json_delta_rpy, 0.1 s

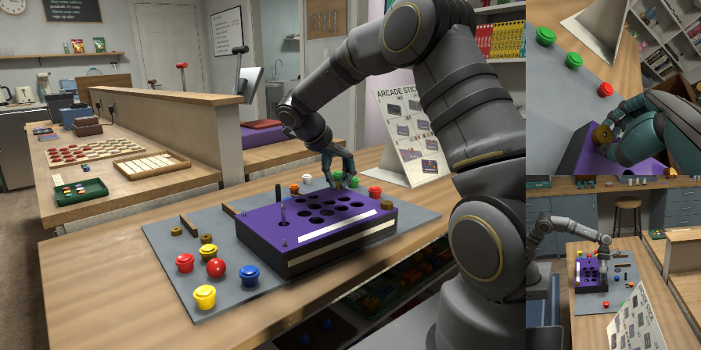R 497 -143 78, 0 0 -100, -25 -97 0, 13, tips 8 26 103, 20 54 106, 4 50 104. Base. Camera -63 377 358, 83 -47 -31, -51 -86 -6

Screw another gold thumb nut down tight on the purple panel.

{"arm": {"rotation": {"roll": 0.2, "pitch": 0.1, "yaw": -0.6}, "grip": 0.01, "thumb": {"thumb_x": -8.9, "thumb_y": -11.0, "thumb_z": 3.0}, "index": {"index_x": 2.8, "index_y": 7.1, "index_z": 2.0}, "middle": {"middle_x": 0.0, "middle_y": 3.0, "middle_z": 1.0}}}
